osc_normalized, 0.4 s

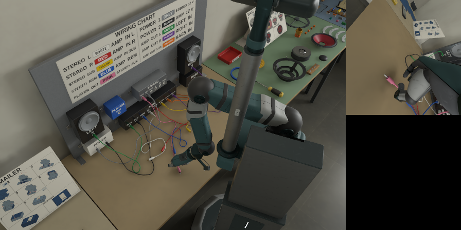R -11 392 41, 26 17 -95, -55 84 0, 11, tips 18 29 106, 17 66 108, 6 44 74. Base. Camera -711 147 1326, 60 23 -77, 36 -93 0

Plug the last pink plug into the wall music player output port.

[-0.005, -0.002, -0.010, 0.000, 0.000, 0.000, 0.76, 0.000, 0.000, 0.000, 0.000, 0.000, 0.000, 0.000, 0.000, 0.000, 0.000, 0.000, 0.000]
